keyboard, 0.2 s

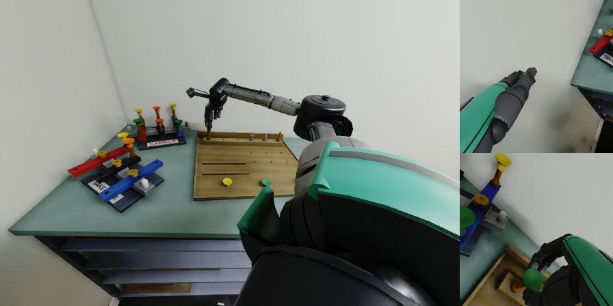R -64 331 669, -3 100 -1, -22 0 97, 28, tips 15 25 125, 24 67 126, 6 68 125, -10 42 58, -21 41 52. L -345 115 -1, -1 100 -1, 82 0 -57, 29, tips 55 -104 74, 27 -143 97, 4 -154 102, -18 -145 97, -40 -120 88. Base. Head -55 31. Camera 1304, 6 58 81, 99 -11 0

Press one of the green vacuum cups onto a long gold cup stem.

R> r1 z2 thumb -1 -10 2 index 1 4 1 middle 0 4 1
